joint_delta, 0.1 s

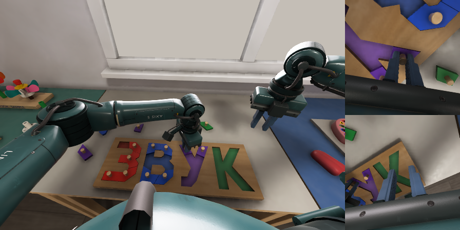R joints 79 82 -69 125 -85 100 75, 341 -346 172, 0 0 -100, -53 -85 0, 24. L joints 80 -7 -95 79 -99 85 6, 389 -123 34, 0 1 -100, 98 18 0, 13. Torso joints 296. Base. Camera 110 -15 489, 71 -14 -69, -19 -98 0

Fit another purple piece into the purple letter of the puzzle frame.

L500500500500500500500511 B500500500
